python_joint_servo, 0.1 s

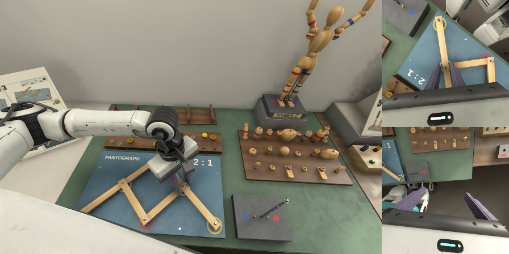R joints 101 85 -70 132 -67 112 -128, 280 -342 300, 0 0 -100, 0 -100 0, 128. L joints 59 41 -79 122 -107 85 -45, 317 96 55, -11 -17 -98, -84 54 0, 30. Torso joints 339. Base. Head 16 50. Camera 144 21 564, 62 18 -76, 28 -96 0
right.servo_j([1.762, 1.476, -1.218, 2.303, -1.174, 1.952, -2.233])
right.gripper.move(0.128)
left.servo_j([1.023, 0.716, -1.377, 2.123, -1.864, 1.483, -0.785])
left.gripper.move(0.030)
torso.move(0.339)
base.move(0.000, 0.000, 0.000)
head.move(0.281, 0.868)

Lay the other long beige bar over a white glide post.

right.servo_j([1.762, 1.474, -1.218, 2.301, -1.173, 1.954, -2.233])
left.servo_j([1.017, 0.718, -1.381, 2.122, -1.871, 1.477, -0.787])
